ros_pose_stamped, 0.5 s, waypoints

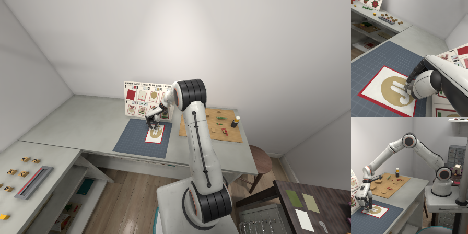R 632 132 828, -21 9 -97, 40 91 0, 0, tips 22 55 176, 22 86 178, 9 63 91, -14 60 81, -31 59 74. Base. Camera 19 134 1565, 66 -20 -72, -29 -96 0
pose: {position: {x: 0.6319, y: 0.1319, z: 0.8275}, orientation: {x: -0.206, y: -0.972, z: -0.022, w: 0.115}}
gripper: {position: 0.0000}
thumb: {thumb_x: 0.0220, thumb_y: 0.0555, thumb_z: 0.1762}
index: {index_x: 0.0222, index_y: 0.0856, index_z: 0.1781}
middle: {middle_x: 0.0094, middle_y: 0.0633, middle_z: 0.0911}
ring: {ring_x: -0.0142, ring_y: 0.0603, ring_z: 0.0810}
little: {little_x: -0.0308, little_y: 0.0585, little_z: 0.0736}
base: {forward: 0.0000, left: 0.0000, turn_left: 0.000}

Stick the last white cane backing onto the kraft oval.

pose: {position: {x: 0.6316, y: 0.1316, z: 0.8263}, orientation: {x: -0.205, y: -0.972, z: -0.022, w: 0.115}}
gripper: {position: 0.0070}
thumb: {thumb_x: 0.0209, thumb_y: 0.0457, thumb_z: 0.1769}
index: {index_x: 0.0222, index_y: 0.0868, index_z: 0.1777}
middle: {middle_x: 0.0088, middle_y: 0.0620, middle_z: 0.1047}
ring: {ring_x: -0.0141, ring_y: 0.0575, ring_z: 0.0936}
little: {little_x: -0.0302, little_y: 0.0555, little_z: 0.0849}
base: {forward: -0.0002, left: -0.0001, turn_left: 0.000}
